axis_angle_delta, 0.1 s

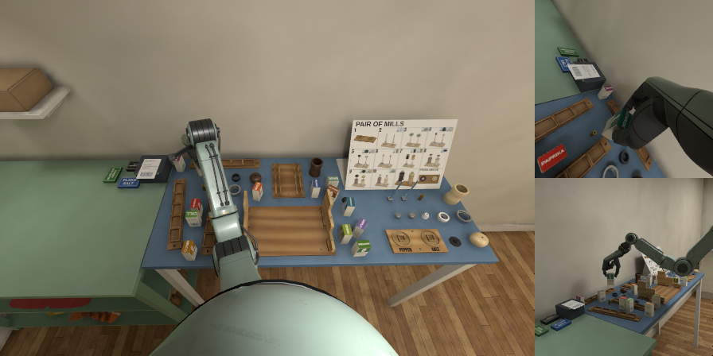R 696 317 201, 6 3 -100, 82 57 7, 24, tips 19 26 149, 20 85 150, 8 54 75, -14 52 68. Base. Head 5 50. Camera 107 6 835, 64 5 -77, 8 -100 0

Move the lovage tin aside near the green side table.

position: -4.7 2.2 -0.6; rotation: 0.03 0.06 1.00 9.3; gripper: 0.9; thumb: 0.1 1.0 -0.2; index: 0.1 -0.9 -0.2; middle: 0.0 0.0 0.0; ring: 0.0 -0.1 0.0
